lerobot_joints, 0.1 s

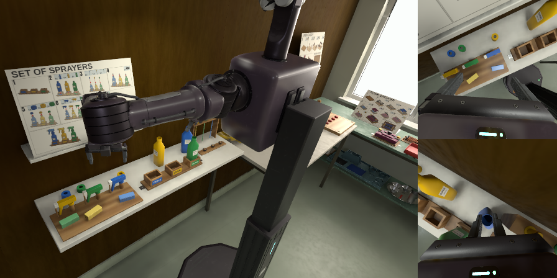R joints 51 42 -72 89 -51 -27 81, 545 -129 964, 33 24 -91, 58 -81 0, 22. L joints 105 88 -124 110 -57 -3 80, 423 397 1050, 23 -13 -96, -50 -87 0, 110. Torso joints 919. Base. Camera -351 731 1691, 55 -65 -53, -70 -70 13
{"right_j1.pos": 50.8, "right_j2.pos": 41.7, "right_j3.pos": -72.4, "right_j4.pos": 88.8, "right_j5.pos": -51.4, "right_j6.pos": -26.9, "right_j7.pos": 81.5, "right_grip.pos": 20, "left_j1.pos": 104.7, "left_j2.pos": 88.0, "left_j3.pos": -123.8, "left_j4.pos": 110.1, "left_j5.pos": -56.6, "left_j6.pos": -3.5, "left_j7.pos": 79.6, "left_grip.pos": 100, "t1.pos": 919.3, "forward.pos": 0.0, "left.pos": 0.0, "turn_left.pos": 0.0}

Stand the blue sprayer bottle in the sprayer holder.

{"right_j1.pos": 50.9, "right_j2.pos": 41.9, "right_j3.pos": -72.1, "right_j4.pos": 89.4, "right_j5.pos": -52.0, "right_j6.pos": -27.1, "right_j7.pos": 82.0, "right_grip.pos": 0, "left_j1.pos": 104.7, "left_j2.pos": 88.1, "left_j3.pos": -123.8, "left_j4.pos": 110.1, "left_j5.pos": -56.6, "left_j6.pos": -3.5, "left_j7.pos": 79.6, "left_grip.pos": 100, "t1.pos": 919.3, "forward.pos": -0.1, "left.pos": 0.0, "turn_left.pos": 0.0}
